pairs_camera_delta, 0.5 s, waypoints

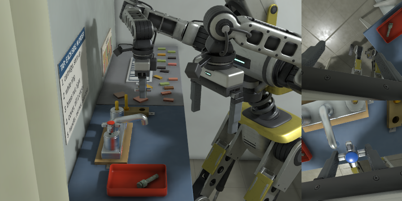R -26 -34 1337, 0 90 43, 3 -43 90, 57. L 138 35 875, 0 90 43, -56 -36 75, 110. Base. Camera 728, 0 -90 -43

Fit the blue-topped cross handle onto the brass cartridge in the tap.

R: position x=-90 y=-1 z=+33 rotation rx=+0.2 ry=+0.0 rz=+0.4 grip=-10 | L: position x=+0 y=+0 z=+1 rotation rx=-0.1 ry=+0.0 rz=+0.0 | base forward=+0 left=+0 turn_left=+0.0
